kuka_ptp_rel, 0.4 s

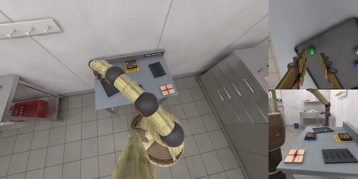R joints -60 61 21 46 0 53 40, 421 675 61, -1 -2 -100, 34 -94 1, 34. Torso joints 414. Base. Camera 32 218 998, 35 8 -93, 24 -97 1

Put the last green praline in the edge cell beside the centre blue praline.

PTP_REL {A1 -0.22, A2 1.20, A3 -0.48, A4 -1.09, A5 -0.12, A6 0.36, A7 -0.17}
